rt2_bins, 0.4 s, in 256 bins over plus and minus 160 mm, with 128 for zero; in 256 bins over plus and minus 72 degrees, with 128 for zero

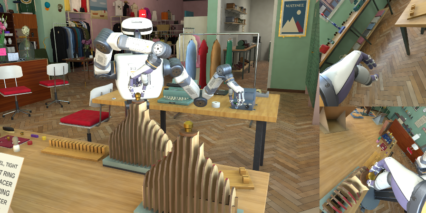R 555 -76 363, 0 -1 -100, -36 -93 0, 22, tips 15 31 125, 22 70 128, 4 67 128, -10 41 66, -22 39 60. L 284 546 207, 0 0 -100, -88 -47 0, 23, tips 15 -28 124, 23 -66 126, 6 -66 125, -10 -40 66, -22 -39 60. Base. Camera 1807 -250 637, -94 20 -26, 21 98 -1

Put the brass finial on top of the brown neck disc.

0 128 129 128 129 128 128 190 128 113 132 129 135 129 128 137 130 128 128 128 128 128 128 128 128 128 128 128 128 194 128 128 128 128 128 128 128 128 128 128 128 128 128 128 128 128 128 128
